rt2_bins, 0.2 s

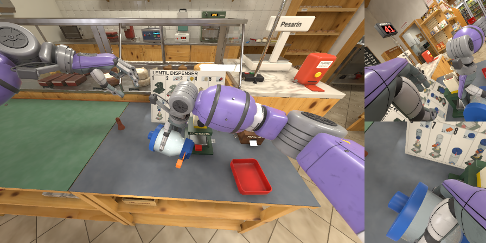R 488 63 119, -38 37 -85, 87 -17 -46, 96, tips 15 -8 124, 21 105 124, 4 101 125, -13 102 121. L 544 175 320, 19 -43 -88, -36 80 -47, 43, tips 15 -18 124, 24 -76 126, 7 -76 125, -10 -41 66. Base. Head 0 41. Camera 178 0 497, 75 0 -66, 0 -100 0

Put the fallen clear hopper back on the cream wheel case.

0 129 127 155 155 118 134 40 128 128 128 128 128 128 128 128 128 128 128 128 128 128 128 128 128 128 138 128 128 128 128 128 128 128 128 128 128 128 128 128 128 128 128 128
